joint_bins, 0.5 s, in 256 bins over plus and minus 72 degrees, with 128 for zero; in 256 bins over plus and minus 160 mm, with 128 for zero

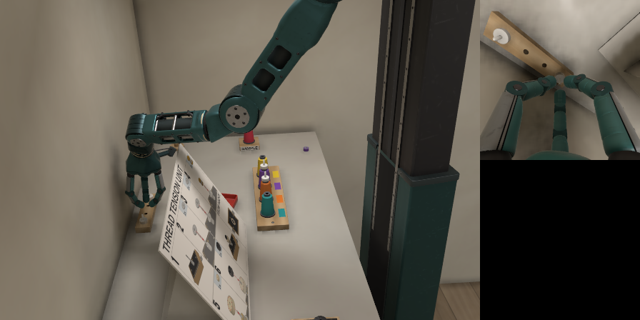R joints 25 27 55 -34 -65 -105, 501 -243 79, 7 6 -100, -3 100 6, 14, tips 0 -15 153, 13 8 153, -13 8 153. Torso joints 835. Base. Camera 426 949 822, -14 -87 -48, -98 19 -6

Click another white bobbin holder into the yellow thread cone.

127 130 122 127 130 131 25 128 128 128 128 128 128 128 128 128 128 128 128 128
